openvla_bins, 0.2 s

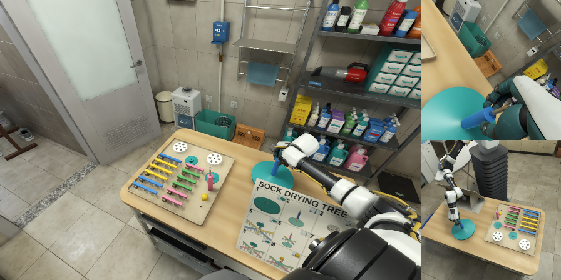R 317 95 862, 0 74 67, -1 -67 74, 18, tips 14 31 124, 24 63 125, 6 63 125, -10 41 57, -21 41 52. Base. Head -30 42. Camera 790, 0 -74 -67

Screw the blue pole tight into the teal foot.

128 129 128 129 180 173 7 128 126 129 128 129 128 128 129 129 127 129 128 128 129 127 128 128 128 128 128
